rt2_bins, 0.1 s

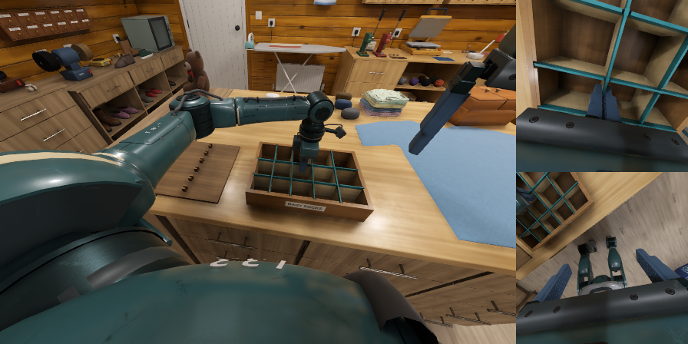R 350 -96 330, 0 0 -100, 0 -100 0, 110. L 531 133 52, 1 0 -100, -93 -37 -1, 3. Base. Head 32 46. Camera 98 42 457, 59 36 -72, 52 -85 0

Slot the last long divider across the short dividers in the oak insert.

0 128 128 128 128 128 128 0 128 128 128 128 129 128 218 128 128 128 128 128
